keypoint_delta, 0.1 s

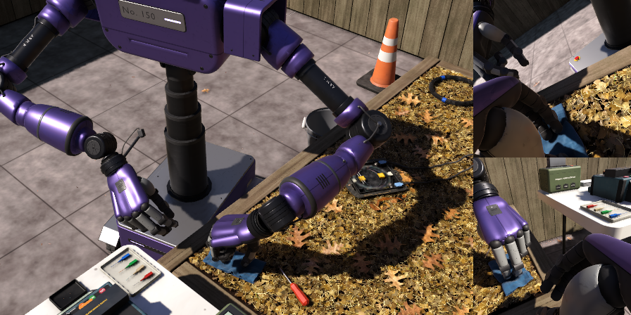R -234 1412 1395, 61 79 7, 11 0 -99, 26, tips 26 56 218, 42 108 219, 11 108 219, -17 70 116, -37 68 105. L -9 1489 1290, 0 100 0, 89 0 -45, 41, tips 27 -48 217, 41 -115 219, 11 -116 219, -17 -70 116, -37 -68 104. Camera 2066, 0 63 77, 100 0 0

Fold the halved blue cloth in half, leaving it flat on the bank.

R500500500501501495500501504t500500500i500500500m500500500r500501499l500500500 L501505500503500498495500502t500500501i500500500m500500500r500499499l500500500
